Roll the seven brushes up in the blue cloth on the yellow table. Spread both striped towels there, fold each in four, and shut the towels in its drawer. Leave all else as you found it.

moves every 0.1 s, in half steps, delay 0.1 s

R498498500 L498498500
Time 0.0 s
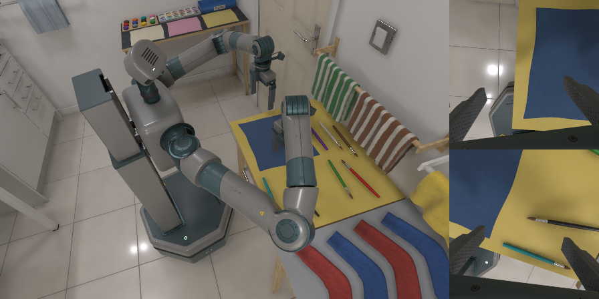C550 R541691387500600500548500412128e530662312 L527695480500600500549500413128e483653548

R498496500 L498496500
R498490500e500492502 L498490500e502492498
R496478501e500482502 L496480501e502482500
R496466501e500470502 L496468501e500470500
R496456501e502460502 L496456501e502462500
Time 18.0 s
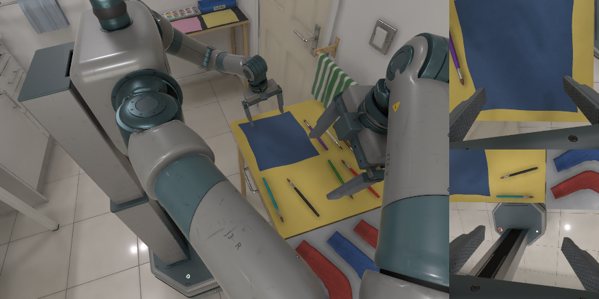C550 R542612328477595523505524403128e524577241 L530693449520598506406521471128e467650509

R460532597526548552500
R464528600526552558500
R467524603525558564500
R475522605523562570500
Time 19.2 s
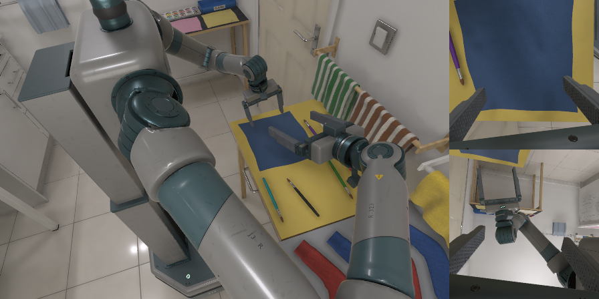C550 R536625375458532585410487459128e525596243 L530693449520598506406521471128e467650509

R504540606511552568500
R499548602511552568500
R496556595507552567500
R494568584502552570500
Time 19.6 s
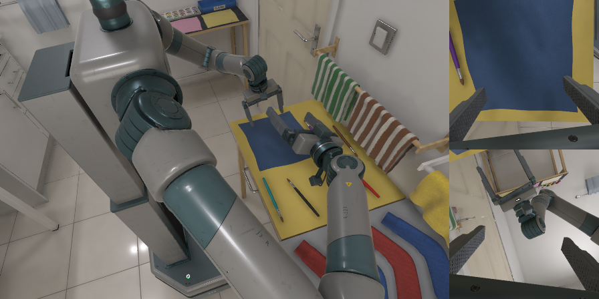C550 R537633393477513596414451486128e526610249 L530693449520598506406521471128e467650509

R493580573498552570500
R492590562493552571500
R497596551489552572500
R511596539487554571500e491570537
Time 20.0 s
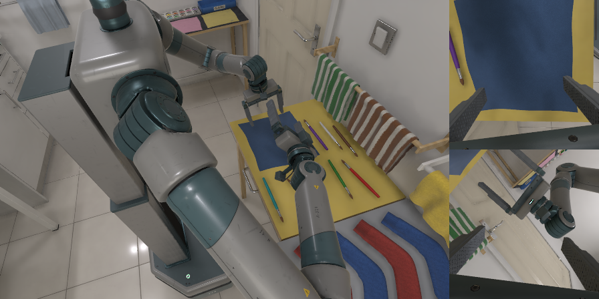C550 R537644403497510599434425506128e525620253 L530693449520598506406521471128e467650509

R532592526483558570500e493564538 Le499506496
R551590511481560570500
R568586497479562569500 L498500499
R575584485478564566500
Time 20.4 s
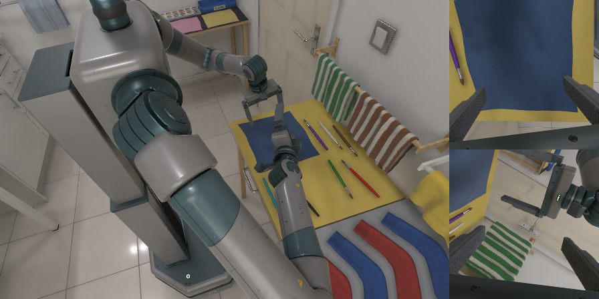C550 R542659407521522595473408528128e524630258 L530693449520598506406521472128e467651509

R571584473478564566500e506536537
R559586463477562564500e504536537
R542588456475560561500e502536536
R524588449473556561500e504532537
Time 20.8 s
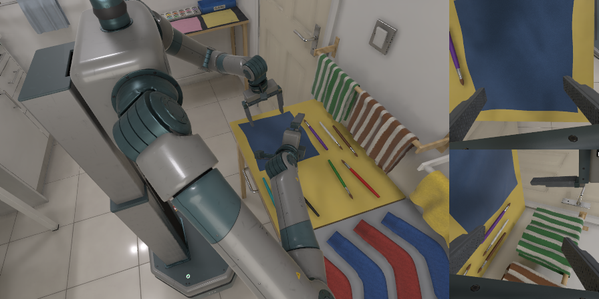C550 R553672403539544581518410540128e524636264 L530693449520598506406521471128e467651509

R506586445472552558500e506530537
R491582441471548556500e504528535
R474576440469544553500e506528537
R464568439468542551500e504528535
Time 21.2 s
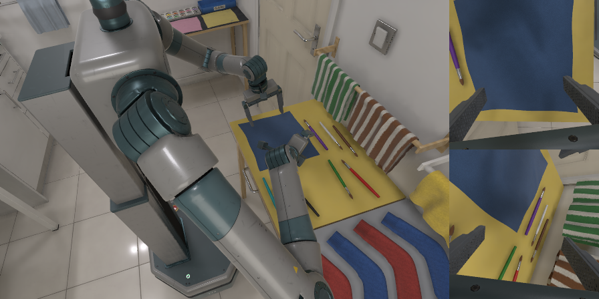C550 R555686395541568561555428542128e524641268 L530693449520598506406521471128e467651509

R454562438467538548500e504526535
R448552438468534545500e504524535
R443544439468530543500e503522532
R441536440468526538500e503522530
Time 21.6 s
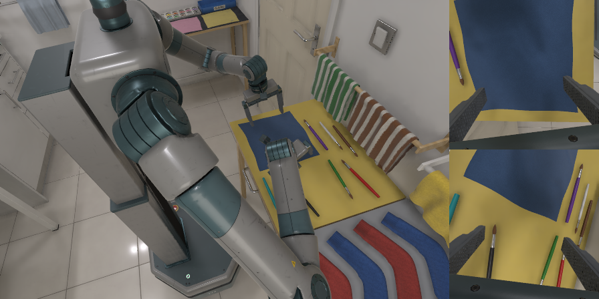C550 R549696385531586541579453538128e524645273 L530693449520598506406521471128e467651509

R440528444469522534500e501520530
R441520447470520531500e502518528
R444514450472518529500e503516526
R447508453474516525500e503514524
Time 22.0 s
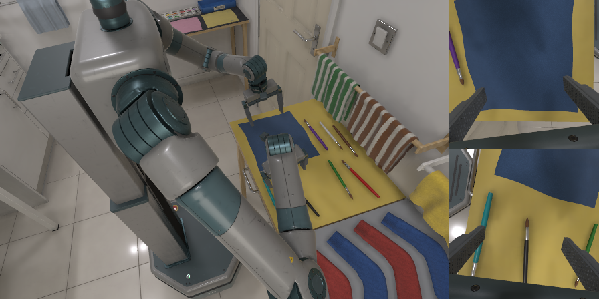C550 R539700375517596521592477533128e524648278 L530693449520598506406521471128e467651509

R453504456477512522500e502512521
R458500460477510520500e501512519
R462498466480508517500e501510517
R467496469483506514500e502510515
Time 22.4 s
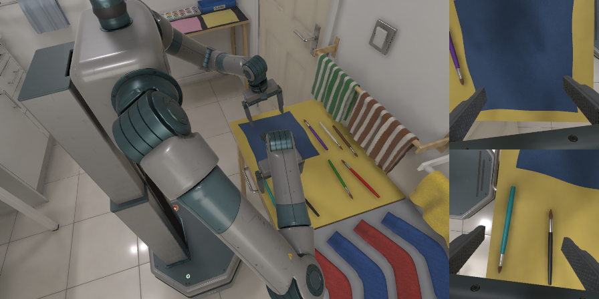C550 R533701370507599509595490529128e524650280 L530693449520598506406521471128e467651509

R472496475486504512500
R477496479489504509500
R484496485492502506500
R490498491494502505500
